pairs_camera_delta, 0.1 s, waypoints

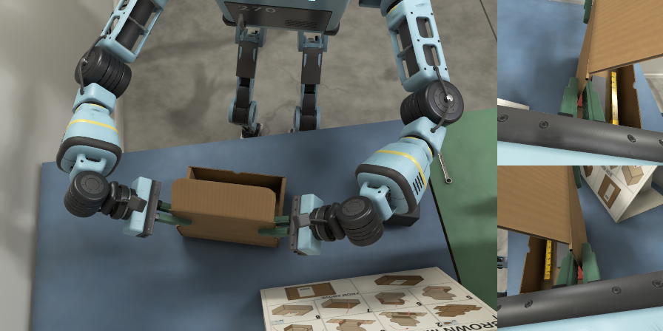R -134 112 966, 84 27 46, -9 92 -38, 8. L 35 131 953, -81 14 57, 12 -91 39, 9. Base. Camera 1098, -3 -39 -92

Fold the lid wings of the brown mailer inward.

R: position x=+1 y=+3 z=-1 rotation rx=+0.1 ry=-0.4 rz=+0.4 grip=-3 | L: position x=-2 y=+3 z=-1 rotation rx=-0.2 ry=+0.1 rz=-0.4 grip=-3 | base forward=+0 left=+0 turn_left=+0.0
